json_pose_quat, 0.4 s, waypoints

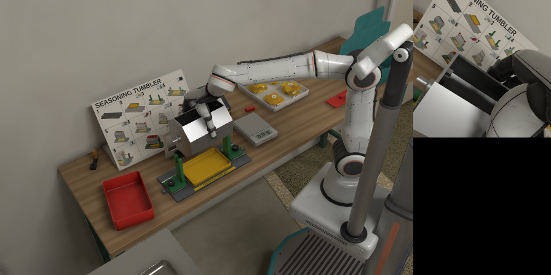R 550 250 249, 0 0 -100, 97 -22 0, 136, tips 21 -17 174, 30 153 174, 6 151 178, -18 151 172, -40 148 145. Base. Camera -299 1076 1218, 53 -53 -66, -75 -66 -7
{"arm": {"position": [0.550, 0.250, 0.249], "rotation": [0.002, -0.782, -0.624, 0.000], "gripper": 0.136, "thumb": [0.021, -0.017, 0.174], "index": [0.030, 0.153, 0.174], "middle": [0.006, 0.151, 0.178], "ring": [-0.018, 0.151, 0.172], "little": [-0.040, 0.148, 0.145]}, "base": [0.000, 0.000, 0.000]}

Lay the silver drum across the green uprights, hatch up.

{"arm": {"position": [0.550, 0.248, 0.252], "gripper": 0.133, "thumb": [0.017, 0.016, 0.178], "index": [0.029, 0.128, 0.180], "middle": [0.006, 0.131, 0.180], "ring": [-0.017, 0.141, 0.174]}}
